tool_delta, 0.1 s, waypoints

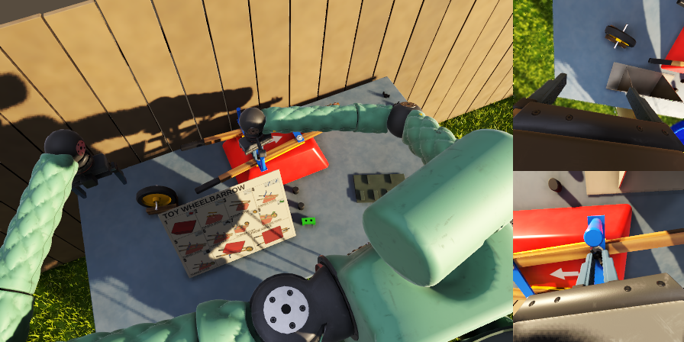R -83 1144 729, 1 100 1, -85 1 -53, 15. L -518 899 483, 0 100 0, 94 0 35, 110. Base. Camera 1303, -7 87 50, 100 8 0

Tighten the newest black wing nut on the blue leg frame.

R502502500499500522485 L500500500 B500500500
